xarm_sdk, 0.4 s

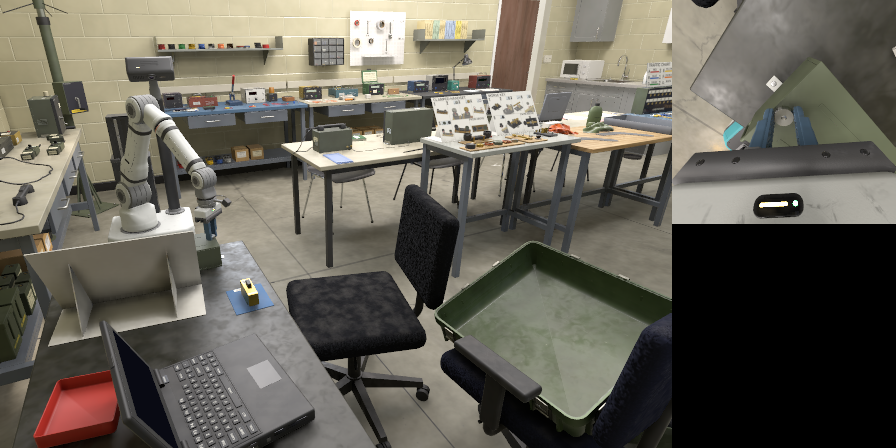R 453 269 789, -1 0 -100, 79 -61 -1, 25. Base. Camera 1983 175 1448, -86 34 -39, 37 93 -1
arm.set_servo_cartesian([453.2, 269.0, 789.5, -179.7, 0.3, 52.3])
arm.set_gripper_position(192)
base.move(0.0, 0.0, 0.0)

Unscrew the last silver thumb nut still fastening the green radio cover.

arm.set_servo_cartesian([453.3, 269.1, 793.2, -179.7, 0.3, 82.0])
arm.set_gripper_position(0)
